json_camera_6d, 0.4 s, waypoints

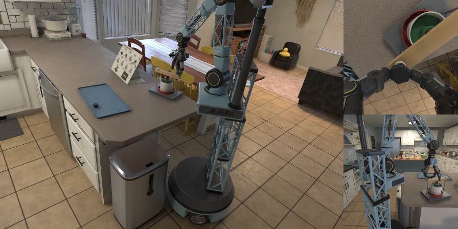R 60 -354 1884, -10 84 53, -25 -54 81, 31, tips 0 -30 176, 30 95 176, 0 25 178, -30 95 177. Base. Camera 923, 10 -85 -52
{"arm": {"position": [0.060, -0.354, 1.884], "rotation": [-0.963, 0.050, -0.267, -0.251, -0.537, 0.805], "gripper": 0.031, "thumb": [0.000, -0.030, 0.176], "index": [0.030, 0.095, 0.176], "middle": [0.000, 0.025, 0.178], "ring": [-0.030, 0.095, 0.177]}, "base": [0.000, 0.000, 0.000]}

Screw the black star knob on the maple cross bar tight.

{"arm": {"position": [0.056, -0.353, 1.883], "rotation": [-0.919, -0.284, 0.273, 0.381, -0.462, 0.801], "gripper": 0.016, "thumb": [0.000, -0.016, 0.171], "index": [0.030, 0.095, 0.176], "middle": [0.000, 0.006, 0.171], "ring": [-0.030, 0.094, 0.177]}, "base": [0.000, 0.000, 0.000]}
